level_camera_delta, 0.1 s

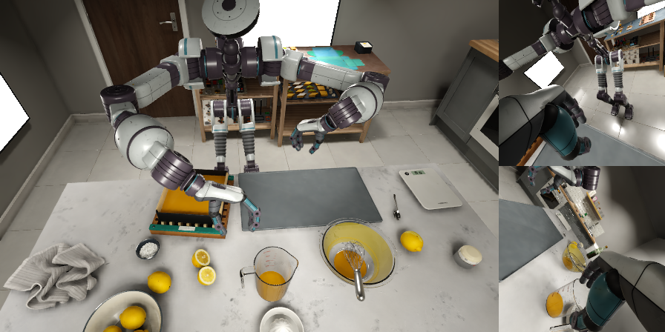R -35 693 463, 24 89 -39, 97 -20 14, 64, tips 21 16 153, 30 100 154, 6 100 154. L 233 734 870, -1 100 1, 82 1 -57, 31, tips 21 -32 153, 30 -83 155, 6 -83 154. Base. Camera 913, 0 70 72, 100 0 0

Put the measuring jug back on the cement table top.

R499500506501499500499t500500500i500500500m500500500 L501500499500500500499t500500500i500500500m500500500 B500500500
